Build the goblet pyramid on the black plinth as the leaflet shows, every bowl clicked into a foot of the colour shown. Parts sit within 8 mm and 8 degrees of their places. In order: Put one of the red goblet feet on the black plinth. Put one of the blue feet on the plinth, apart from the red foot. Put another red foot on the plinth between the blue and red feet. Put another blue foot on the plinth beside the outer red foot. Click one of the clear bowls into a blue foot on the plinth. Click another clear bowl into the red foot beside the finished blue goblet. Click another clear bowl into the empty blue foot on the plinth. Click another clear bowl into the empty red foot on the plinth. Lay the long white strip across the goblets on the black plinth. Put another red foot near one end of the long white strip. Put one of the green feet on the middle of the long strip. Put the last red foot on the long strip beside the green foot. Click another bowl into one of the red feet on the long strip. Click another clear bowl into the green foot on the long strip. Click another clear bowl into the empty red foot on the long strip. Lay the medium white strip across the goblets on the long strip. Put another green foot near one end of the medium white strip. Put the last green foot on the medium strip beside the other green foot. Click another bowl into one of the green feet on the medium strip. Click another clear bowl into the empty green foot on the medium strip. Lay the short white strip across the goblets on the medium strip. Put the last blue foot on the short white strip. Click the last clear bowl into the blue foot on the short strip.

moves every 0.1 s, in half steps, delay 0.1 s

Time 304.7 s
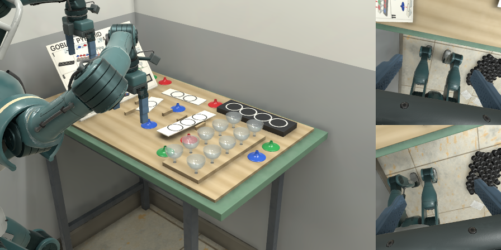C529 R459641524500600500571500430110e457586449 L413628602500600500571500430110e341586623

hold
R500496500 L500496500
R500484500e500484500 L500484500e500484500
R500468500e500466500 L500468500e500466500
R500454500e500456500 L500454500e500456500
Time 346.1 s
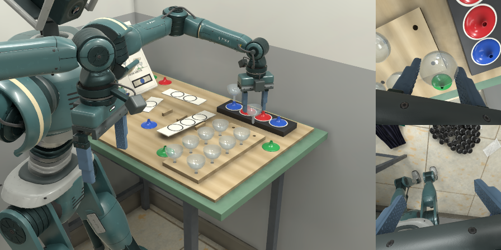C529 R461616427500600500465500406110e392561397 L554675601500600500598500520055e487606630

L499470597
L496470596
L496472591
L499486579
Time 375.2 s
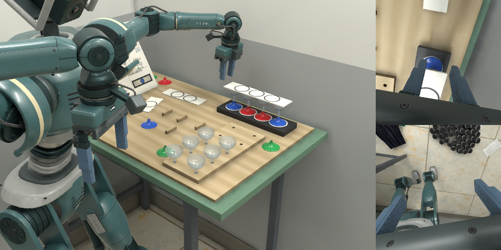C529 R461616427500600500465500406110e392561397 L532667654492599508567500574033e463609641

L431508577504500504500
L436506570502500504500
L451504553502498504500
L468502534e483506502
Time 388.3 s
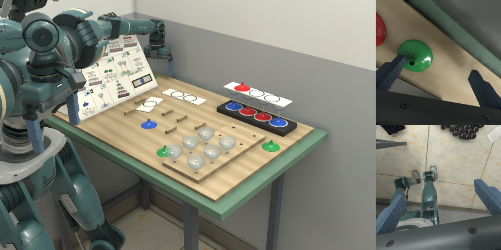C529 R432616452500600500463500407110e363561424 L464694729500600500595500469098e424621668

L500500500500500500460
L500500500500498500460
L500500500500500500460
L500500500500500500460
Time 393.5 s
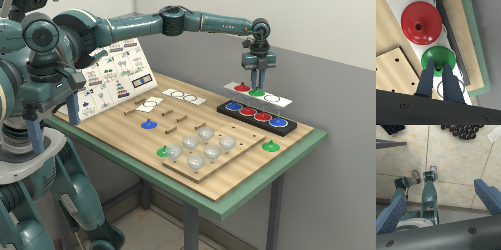C529 R432616452500600500463500407110e363561424 L560668626500600500598500520019e485605627

hold
hold
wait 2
L500484500
L497464499497498499500
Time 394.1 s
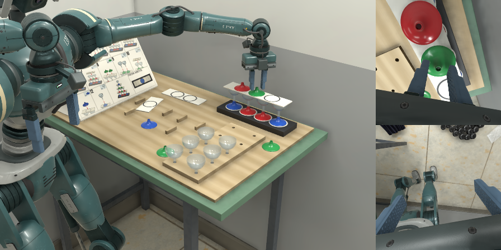C529 R432616452500600500463500407110e363561424 L560668626500600500598500520030e485605627

L480438492490494498500
L460420487482488496500
L443418484478486493500
L435426482479486495500
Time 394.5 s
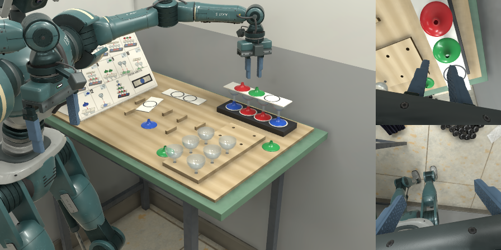C529 R432616452500600500463500407110e363561424 L554654624503600491597499526030e479600635

L446444483483490497500
L465462489487494497500
L483482493493496499500
hold
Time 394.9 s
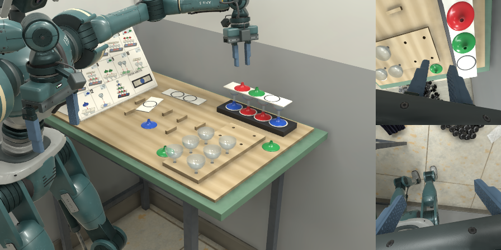C529 R432616452500600500463500407110e363561424 L544643621507598481595499532030e468598648

hold
hold
hold
B499500501
B492503511
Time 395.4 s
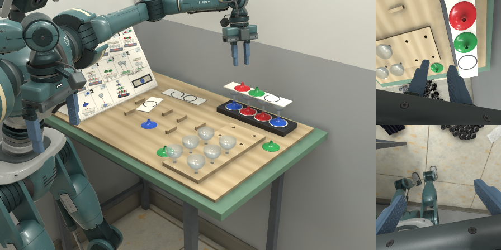C529 R432616452500600500463500407110e363561424 L544643621507598480595500533030e468598649

B479506528
L496500506 B466509544
B462511548
B468510541
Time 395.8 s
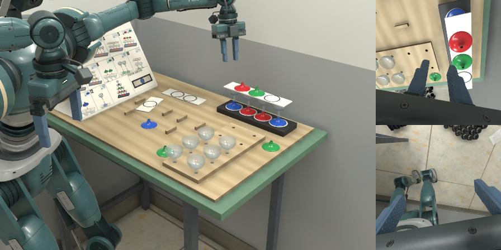C529 R433616460500600500470500405110e365561427 L532643637508598481592500539030e453598660

B482505523
B491503513
B487508520
B475516537
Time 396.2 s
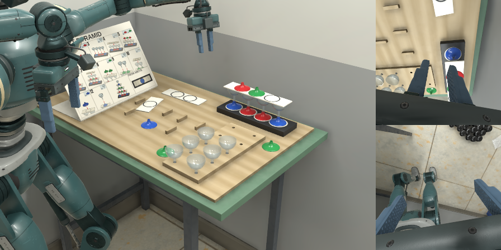C529 R431616472500600500479500402110e367561433 L515643656510598481588500547030e434598672

B466520548
B467519545
B477513532
hold
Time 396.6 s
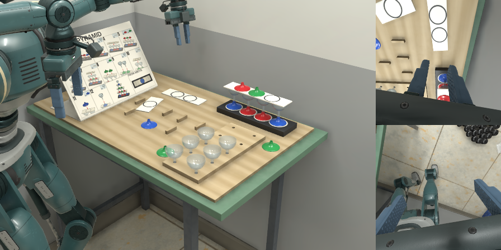C529 R429615490500600500491500400110e371561443 L490643684512598483582500558030e409598689

hold
hold
hold
hold
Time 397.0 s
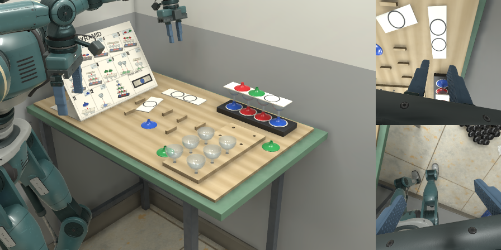C529 R430616492500600500493500400110e372561444 L486643687512598483581500559030e404598691

hold
hold
hold
hold
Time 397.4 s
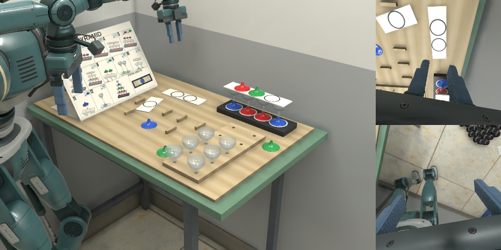C529 R430616492500600500493500400110e372561444 L486643687512598483580500559030e404598691

L493496515
L484494535500498500500
L470488562500494500500
L460484584500494500500
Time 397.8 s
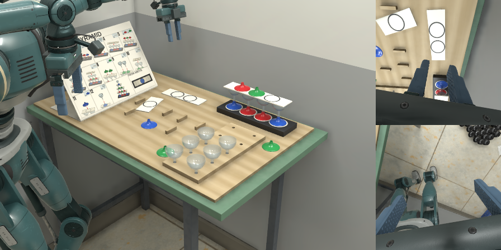C529 R430616492500600500493500400110e372561444 L484642690512598483580500560030e403599692

L450484596500494500500
L446490597500492500500
L439496596500492500500
L434502590500494500500
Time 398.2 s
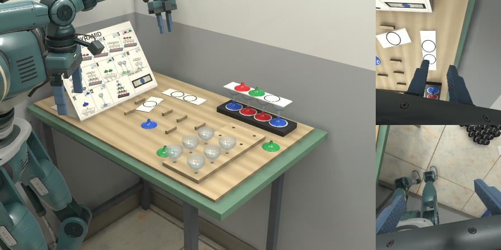C529 R430616492500600500493500400110e372561444 L474639710513598484577500564030e397600694

L428510588500494500500
L425516582500492500500
L423520580502492502500
L424524578502492502500
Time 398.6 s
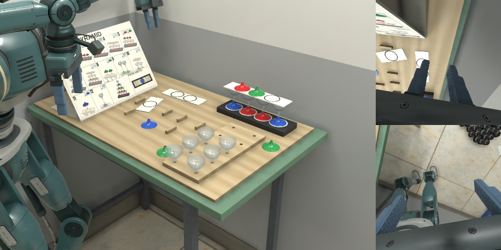C529 R430616492500600500493500400110e372561444 L459641729514598484573500568030e390602696

L423530574500492500500
L426540567500494500525
L443566546
L461592521
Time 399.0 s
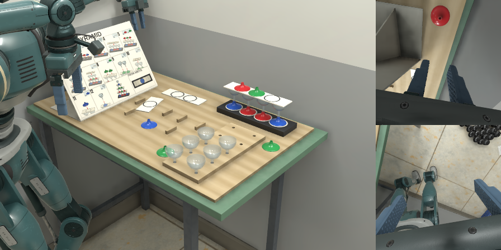C529 R430616492500600500493500400110e372561444 L443647745515598485570500572034e385605698

L478606500500498500500
L488608488
L491608485
L492602487
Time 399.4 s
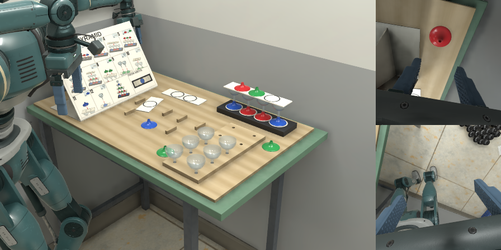C529 R430616492500600500493500400110e372561444 L437669746515598485569500572055e379608698

L495578493
L497550496
L500522498
L502506500
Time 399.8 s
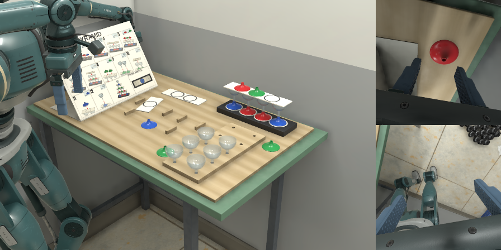C529 R430616492500600500493500400110e372561444 L435686744515598485569500572055e380609698

hold
hold
L504518497500500500496
L507536495
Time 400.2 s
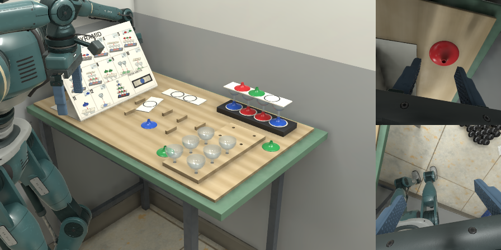C529 R430616492500600500493500400110e372561444 L435687744515598485569500572055e381609698

L505538495
L502528500502500500460
L500516502502500500460
L500508500500500500465
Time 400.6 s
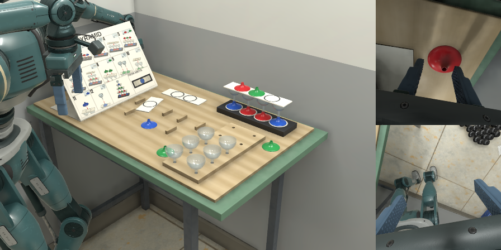C529 R430616492500600500493500400110e372561444 L436694744515598486569500572042e385610697

hold
hold
hold
hold
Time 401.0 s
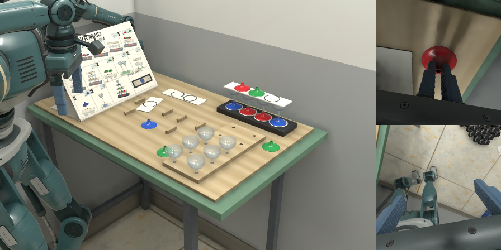C529 R430616492500600500493500400110e372561444 L436695744515598486569500572009e386610697

L500484500
L500462500500500500497
L502432500
L503408504
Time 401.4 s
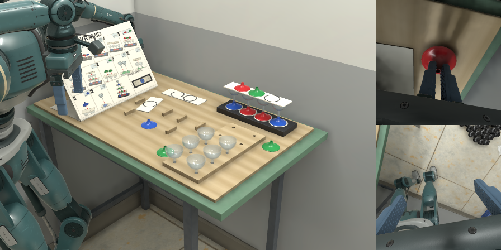C529 R430616492500600500493500400110e372561444 L436691744515598486569500572009e383610698

L504394510
L506392513
L509392515
L512392510
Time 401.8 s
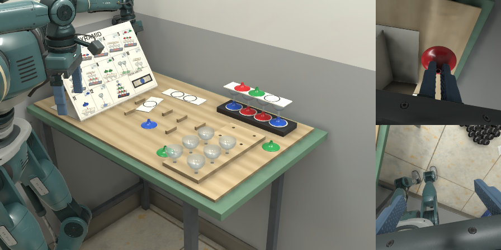C529 R430616492500600500493500400110e372561444 L437670745516598486569499572009e378608698

L526398496
L543412476
L561436453
L572460435
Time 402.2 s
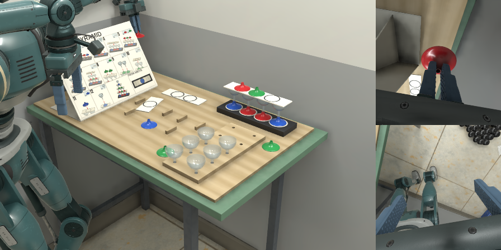C529 R429616492500600500493500400110e372561444 L443648745516598486569500572009e384605698

L578474424500502502500
L578478422
L580484421e537486490
L577492420e537484490
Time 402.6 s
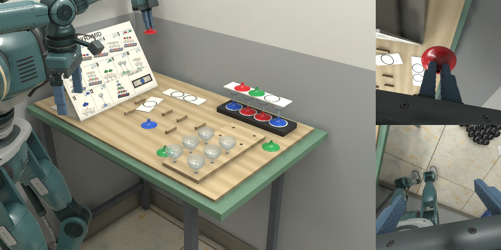C529 R430616492500600500493500400110e372561444 L459641730515598486570500572009e389604697

L576504420
L571518419
L567532419
L564542422
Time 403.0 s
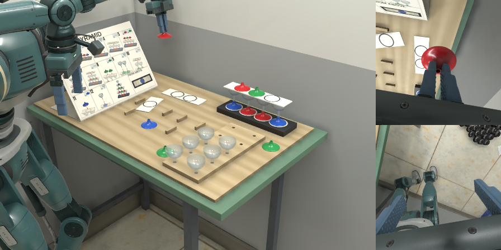C529 R430616492500600500493500400110e372561444 L475642712515598486570500572009e397601694

L560548425
L555550430
L540540448
L525526467500502500500
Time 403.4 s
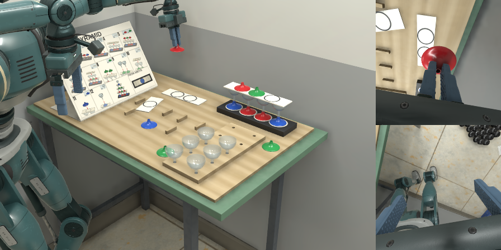C529 R430616492500600500493500400110e372561444 L488652696515598486570500572009e406603691

L511512484
hold
L500498500500500498500
hold
